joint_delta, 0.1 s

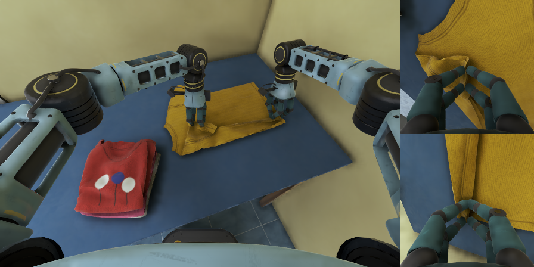R joints 88 26 -111 45 104 -92 -1, 552 -294 28, -31 -10 -95, 90 30 -32, 0, tips 18 -3 131, 19 6 131, -19 6 132, -19 -9 132. L joints 84 7 -95 58 -81 86 40, 510 9 42, -21 -7 -98, 96 -19 -19, 0, tips 19 6 131, 19 -10 131, -19 -12 131, -19 3 131. Torso joints 649. Base. Head 0 56. Camera 126 -1 536, 56 0 -83, 0 -100 0

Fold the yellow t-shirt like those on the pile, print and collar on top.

R496490501479502493489500t500528480i500460467m500460467r500542465 L500500500501500500500500t500473482i500541468m500541470r500463467 B500500500
